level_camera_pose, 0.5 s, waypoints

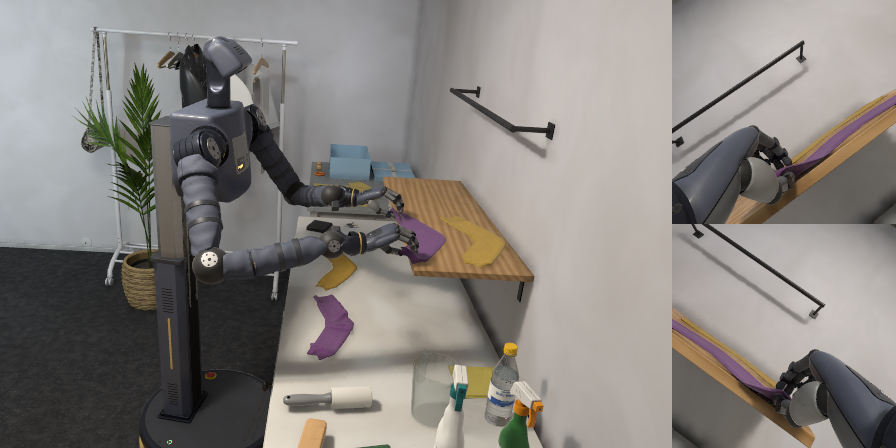R 235 596 1427, 80 58 17, 57 -81 12, 6, tips 16 39 123, 21 60 125, 4 61 125, -12 60 122, -28 62 109. L 233 596 1730, 80 58 -16, -57 82 12, 8, tips 16 -38 123, 21 -60 124, 4 -62 124, -12 -59 122, -28 -61 109. Base. Camera 1042, 2 35 94, 100 -6 0
R559649607580558517557419512006t500500500i500500500m500500500r500500500l500500500 L558649682580558484443582512008t500500500i500500500m500500500r500500500l500500500 B500500500

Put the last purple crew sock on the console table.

R558650607579559516558419511000t503524489i499485494m500491497r500495500l500495500 L558650683580558484443582512005t500500502i500502501m500504501r500503500l500503500
